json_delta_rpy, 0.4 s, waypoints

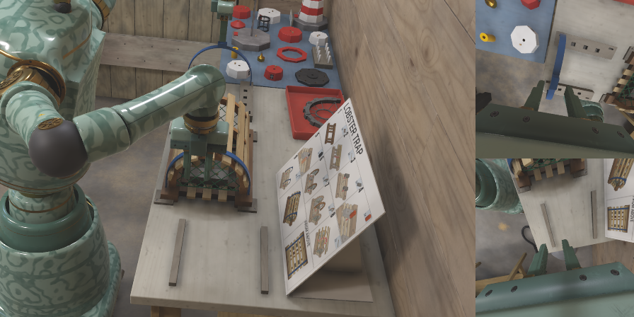R 461 -307 228, 0 1 -100, 100 0 0, 29. L 478 447 195, 0 0 -100, 0 -100 0, 40. Base. Camera 506 -1212 956, 3 80 -60, 100 3 9

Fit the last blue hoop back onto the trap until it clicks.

{"right": {"position": {"x": 0.0, "y": -0.3, "z": 0.0}, "rotation": {"roll": 0.0, "pitch": -0.1, "yaw": 0.0}}, "left": {"position": {"x": 0.5, "y": 1.1, "z": -34.0}, "rotation": {"roll": 0.3, "pitch": 0.0, "yaw": 0.0}}}
